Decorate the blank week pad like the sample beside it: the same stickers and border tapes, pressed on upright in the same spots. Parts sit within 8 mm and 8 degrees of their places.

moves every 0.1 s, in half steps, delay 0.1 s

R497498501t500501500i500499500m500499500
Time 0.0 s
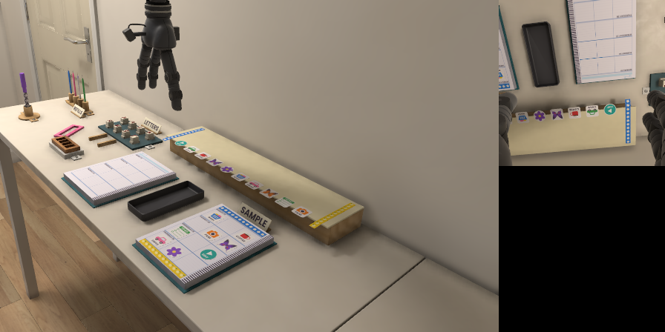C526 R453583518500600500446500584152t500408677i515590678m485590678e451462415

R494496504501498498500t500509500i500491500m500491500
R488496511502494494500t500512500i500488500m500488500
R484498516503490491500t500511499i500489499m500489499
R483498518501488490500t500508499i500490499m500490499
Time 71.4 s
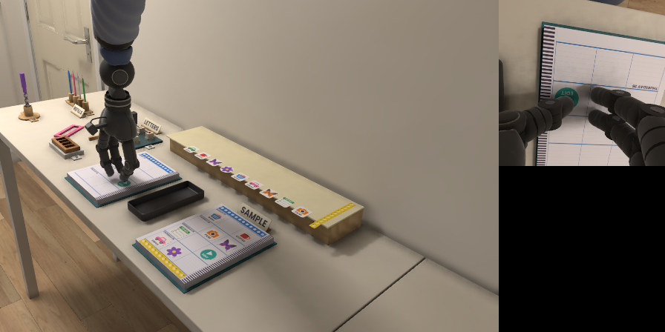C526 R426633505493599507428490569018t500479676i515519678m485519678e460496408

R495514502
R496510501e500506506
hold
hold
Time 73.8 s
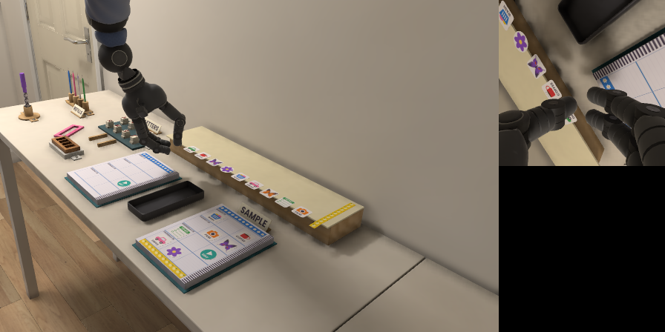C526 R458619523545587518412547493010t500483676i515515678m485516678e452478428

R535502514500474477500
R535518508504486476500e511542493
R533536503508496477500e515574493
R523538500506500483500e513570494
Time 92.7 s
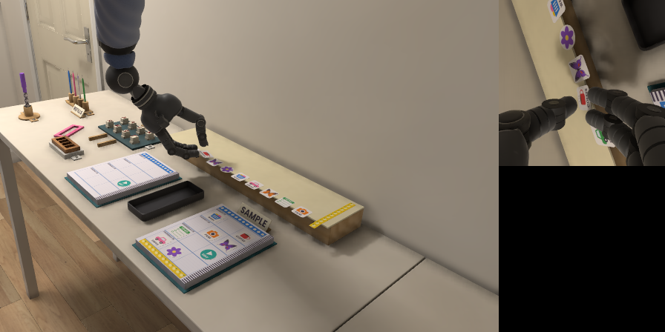C526 R474620526565573522428568488011t500483677i515516678m485516678e455493427

R485452501e498472495
R468458502499500504500t500504499i500498499m500497499
R456474500497502508500t500502500i500498500m500498500
R469506479494506511500t500504498i500497499m500497499
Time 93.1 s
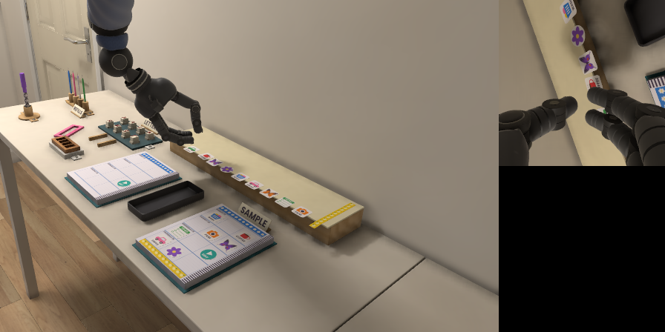C526 R469611526563574522426567488008t500484676i515515678m485515678e455486426

R490532456489512513500t500500501i500499500m500500501
R500540449487514514500
R499534453489512515500
R496524461492510512500t500499500e505514491
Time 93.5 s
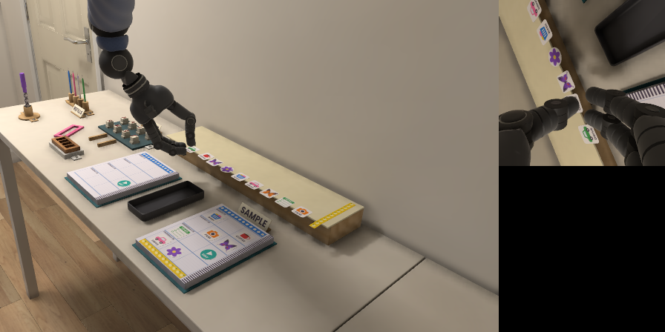C526 R467618517557581512419558489006t500485677i515514677m485514678e455488425

R498514470493508508500i500500501
R498504487
hold
hold
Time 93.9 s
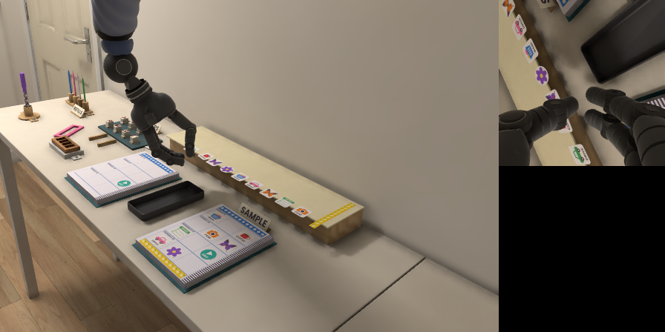C526 R467622511553585506416553491007t500484677i515514678m485514679e456490423

hold
hold
R496496499
hold
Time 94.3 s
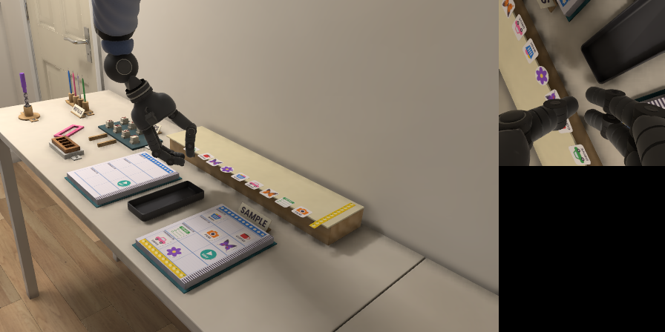C526 R467622511553585506416553491007t500484677i515514678m485514679e456490423

hold
R497498501
hold
hold
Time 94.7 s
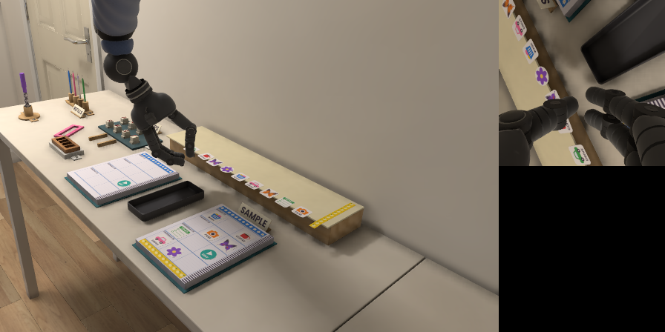C526 R467622511553585506416553491007t500484677i515514678m485514679e456490423

hold
hold
hold
hold
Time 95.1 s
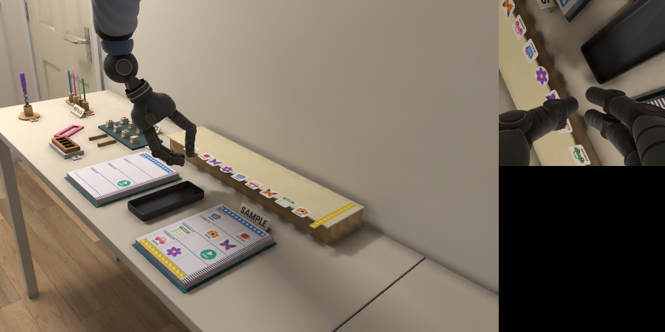C526 R467622511553585506416553491007t500484677i515514678m485514679e456490423

hold
hold
hold
hold
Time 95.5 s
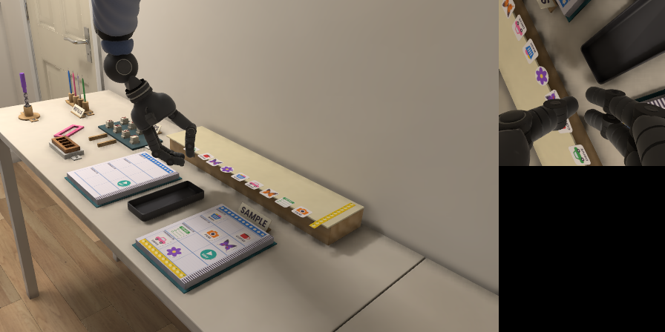C526 R467622511553585506416553491007t500484677i515514678m485514679e456490423

hold
hold
hold
hold
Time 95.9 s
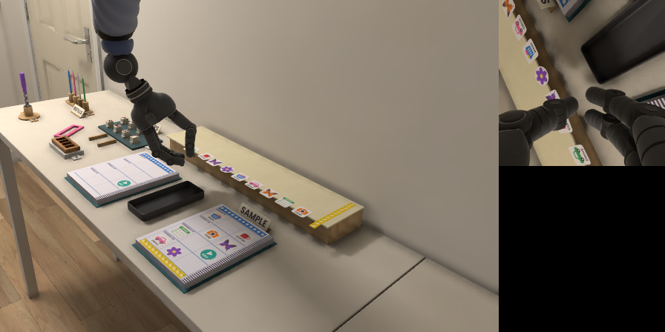C526 R467622511553585506416553491007t500484677i515514678m485514679e456490423

hold
hold
hold
hold
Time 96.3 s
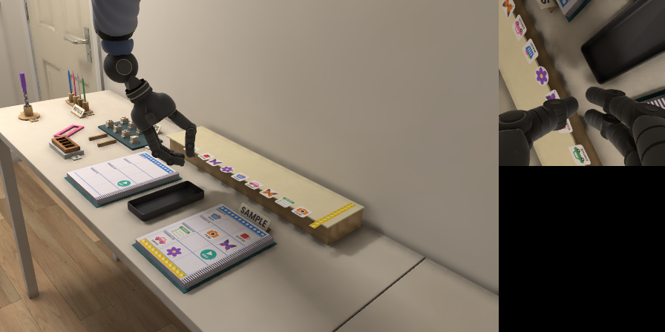C526 R467622511553585506416553491007t500484677i515514678m485514679e456490423

hold
hold
hold
hold
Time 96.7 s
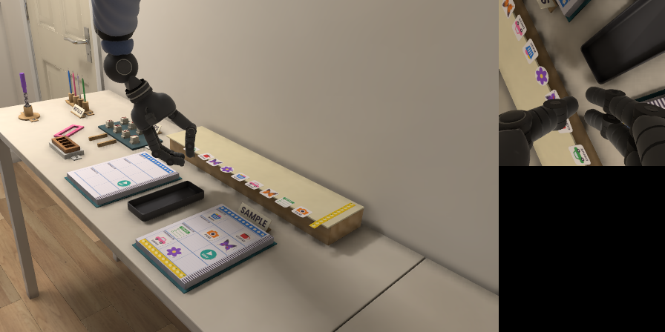C526 R467622511553585506416553491007t500484677i515514678m485514679e456490423

hold
hold
hold
hold
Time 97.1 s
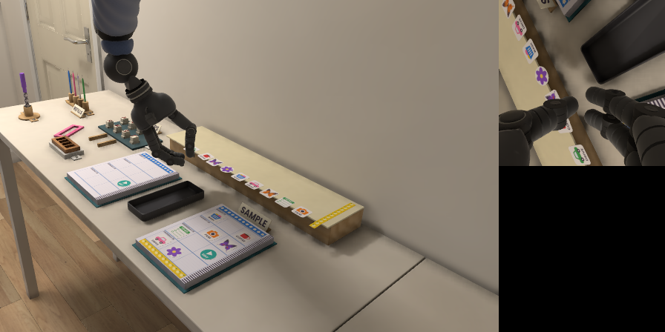C526 R467622511553585506416553491007t500484677i515514678m485514679e456490423

hold
hold
hold
hold
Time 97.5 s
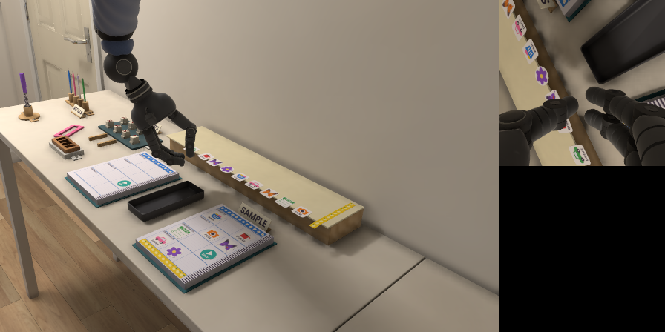C526 R467622511553585506416553491007t500484677i515514678m485514679e456490423

hold
hold
hold
hold
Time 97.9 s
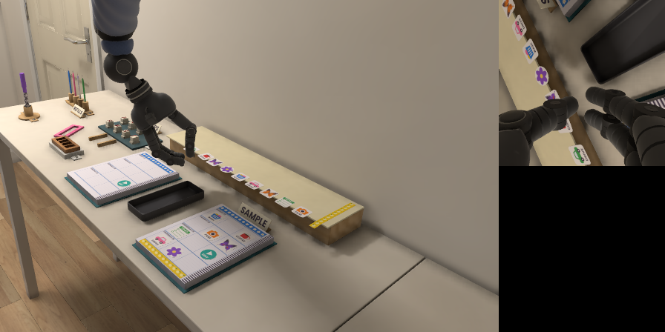C526 R467622511553585506416553491007t500484677i515514678m485514679e456490423

hold
hold
hold
hold
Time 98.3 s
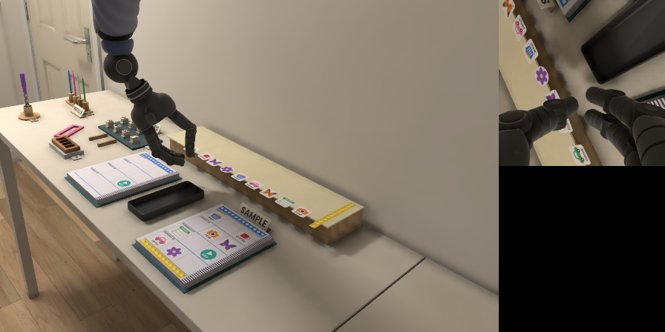C526 R467622511553585506416553491007t500484677i515514678m485514679e456490423

hold
hold
hold
hold
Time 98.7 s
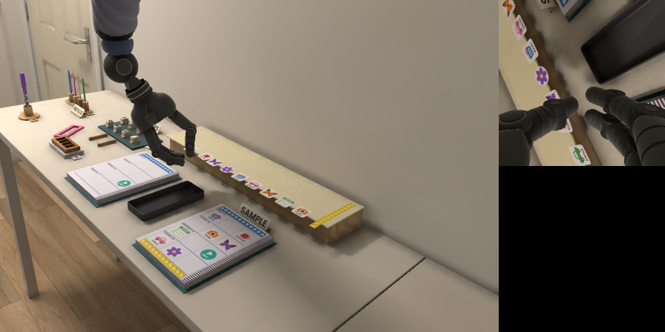C526 R467622511553585506416553491007t500484677i515514678m485514679e456490423

hold
hold
hold
hold
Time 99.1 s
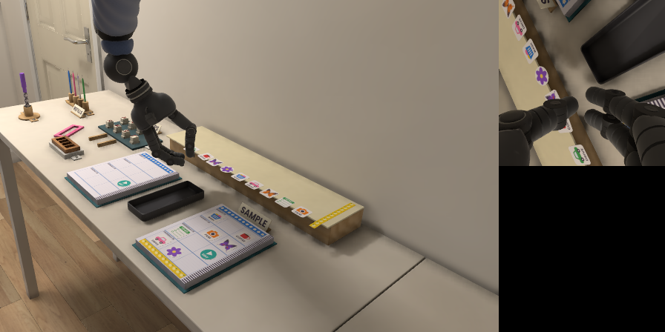C526 R467622511553585506416553491007t500484677i515514678m485514679e456490423

hold
hold
hold
hold
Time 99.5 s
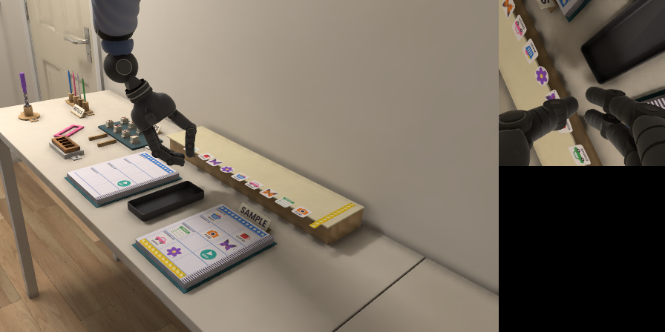C526 R467622511553585506416553491007t500484677i515514678m485514679e456490423

hold
hold
hold
hold
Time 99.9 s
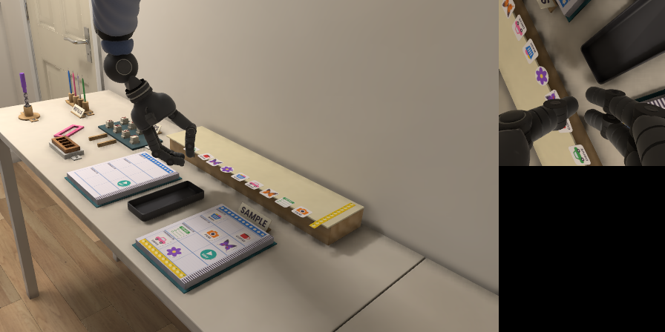C526 R467622511553585506416553491007t500484677i515514678m485514679e456490423

hold
hold
hold
hold
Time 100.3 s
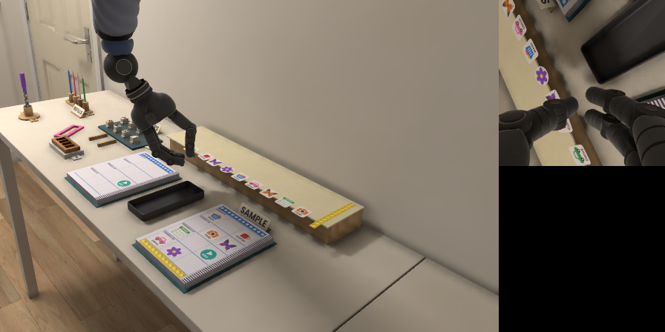C526 R467622511553585506416553491007t500484677i515514678m485514679e456490423

hold
hold
hold
hold
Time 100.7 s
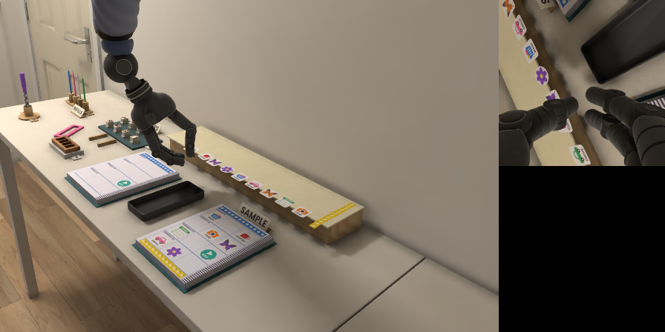C526 R467622511553585506416553491007t500484677i515514678m485514679e456490423

hold
hold
hold
hold
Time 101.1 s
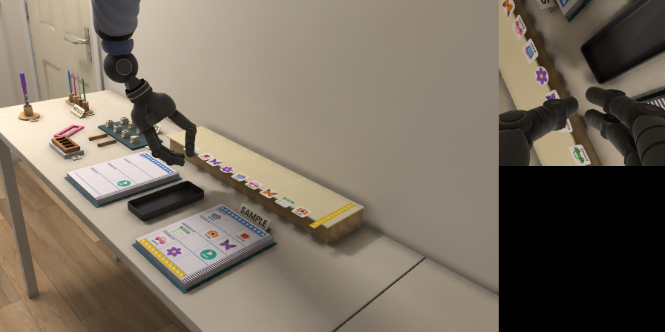C526 R467622511553585506416553491007t500484677i515514678m485514679e456490423

hold
hold
hold
hold
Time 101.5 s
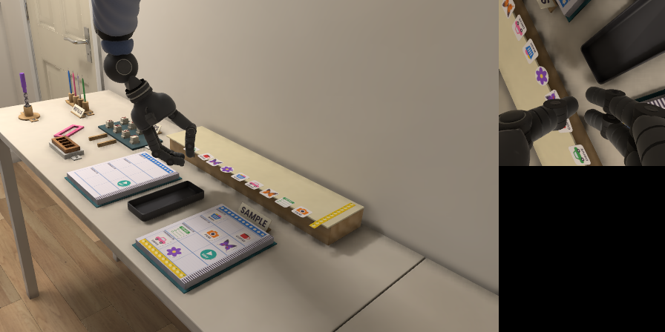C526 R467622511553585506416553491007t500484677i515514678m485514679e456490423

hold
R506488515495498502500t500498500i500502500m500502500
R516478533492496506500
R530476548490496511500t500499500
